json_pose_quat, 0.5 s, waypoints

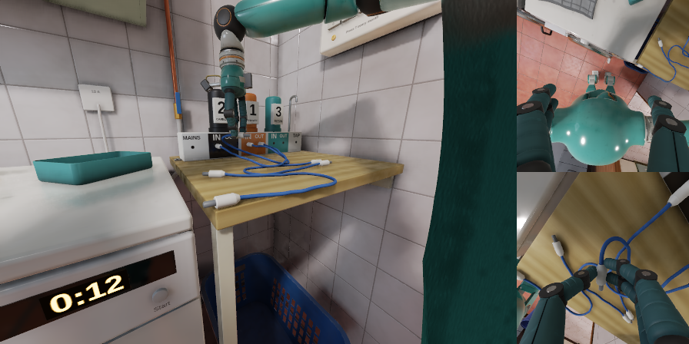R 466 -400 943, -5 1 -100, 46 -89 -4, 8, tips 0 -15 145, 12 9 147, -12 10 146. L 304 -5 1259, 0 0 -100, 0 -100 0, 126, tips 0 75 145, 12 -74 147, -12 -74 147. Base. Camera 150 -75 948, 58 -78 -24, -80 -60 0
{"right": {"position": [0.466, -0.400, 0.943], "rotation": [0.012, -0.971, -0.237, 0.025], "gripper": 0.008, "thumb": [0.000, -0.015, 0.145], "index": [0.012, 0.009, 0.147], "middle": [-0.012, 0.010, 0.146]}, "left": {"position": [0.304, -0.005, 1.259], "rotation": [0.000, 1.000, 0.000, 0.000], "gripper": 0.126, "thumb": [0.000, 0.075, 0.145], "index": [0.012, -0.074, 0.147], "middle": [-0.012, -0.074, 0.147]}, "base": [0.000, 0.000, 0.000]}

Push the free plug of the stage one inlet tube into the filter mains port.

{"right": {"position": [0.500, -0.388, 0.943], "rotation": [0.015, -0.828, -0.560, -0.039], "gripper": 0.000, "thumb": [0.000, 0.013, 0.129], "index": [0.012, -0.016, 0.134], "middle": [-0.012, -0.011, 0.135]}}
